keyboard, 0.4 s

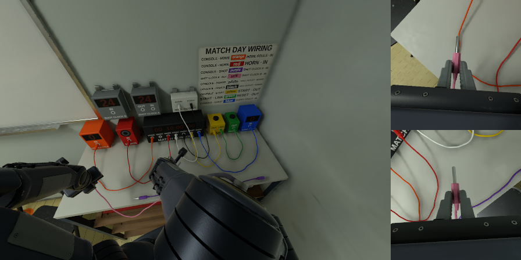R -96 592 305, 0 88 47, 86 24 -45, 13. L -442 592 248, -31 91 29, 67 0 74, 13. Base. Camera 726, 0 72 69, 100 0 0

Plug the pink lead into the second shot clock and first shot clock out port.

R> a71 r26 w7 i2 q15 j5 x13 L> d19 r26 w23 e16 x13
